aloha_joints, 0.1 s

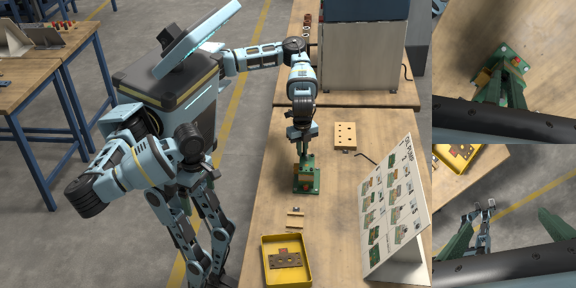R joints 119 74 -83 121 -73 108 -130, 339 -360 320, -1 0 -100, 0 -100 0, 110. L joints 105 43 -106 110 89 -77 -155, 422 197 114, -1 0 -100, 67 74 0, 12. Torso joints 503. Base. Camera 956 -1090 1196, -48 65 -59, 85 52 -11
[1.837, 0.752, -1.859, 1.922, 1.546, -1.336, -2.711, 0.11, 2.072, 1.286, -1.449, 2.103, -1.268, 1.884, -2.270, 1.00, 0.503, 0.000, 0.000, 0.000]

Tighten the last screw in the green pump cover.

[1.836, 0.754, -1.857, 1.923, 1.537, -1.330, -2.717, 0.00, 2.072, 1.285, -1.449, 2.101, -1.269, 1.884, -2.271, 1.00, 0.503, 0.000, 0.000, 0.000]
